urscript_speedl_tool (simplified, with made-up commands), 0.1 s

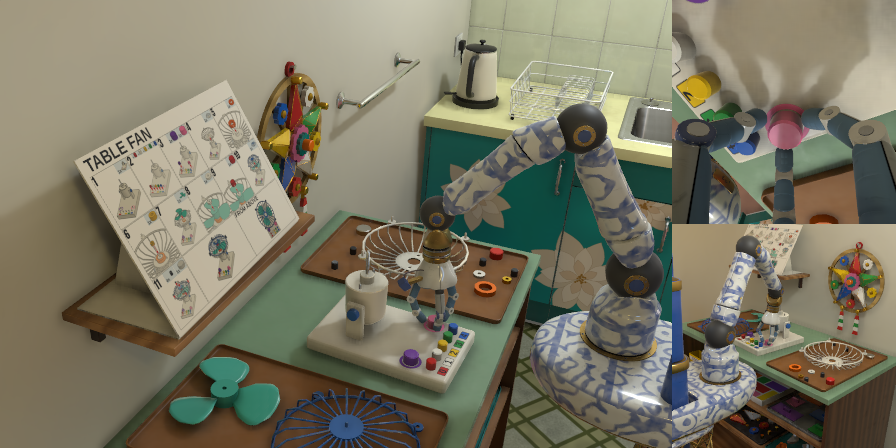R 238 953 1334, 5 99 -10, -8 10 99, 36, tips 0 -26 146, 23 14 147, -23 13 147. Base. Camera 1007, 1 47 88, 100 -2 0

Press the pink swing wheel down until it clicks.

speedl(in_tool([-0.002, 0.000, -0.052, 0.00, 0.00, 0.00]), a=5)
rq_move(189)
set_thumb([0.000, 0.000, 0.000])
set_index([0.000, 0.000, 0.000])
set_middle([0.000, 0.000, 0.000])
set_base([0.000, 0.000, 0.00])
